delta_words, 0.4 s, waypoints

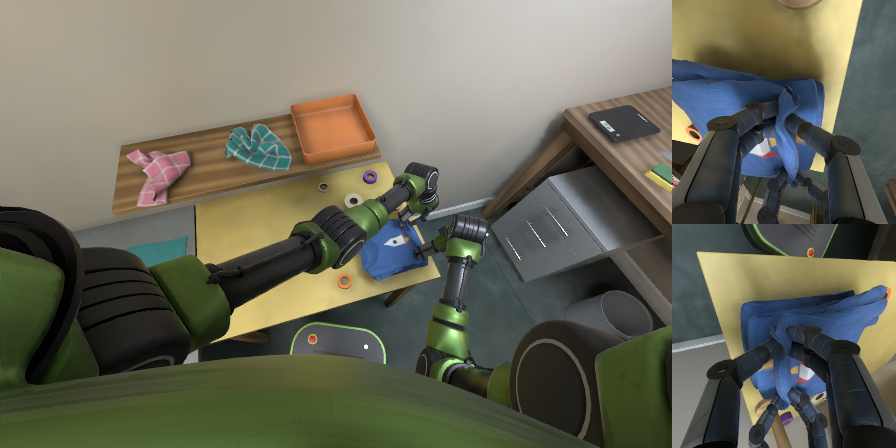R 288 810 305, -45 89 0, -83 -42 -36, 1, tips 0 -8 142, 12 10 145, -12 10 145. L 253 809 413, -23 96 -17, 96 25 10, 2, tips 0 8 142, 12 -12 146, -12 -10 145. Base. Camera 876, 0 89 46, 100 0 0

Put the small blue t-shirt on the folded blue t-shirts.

R right 5 down 3 away 2 tipnear 1 close 1t500515492i500486494m500486494 L right 4 down 4 away 1 tipaway 0 close 2t500486492i500516493m500514494 B500500500
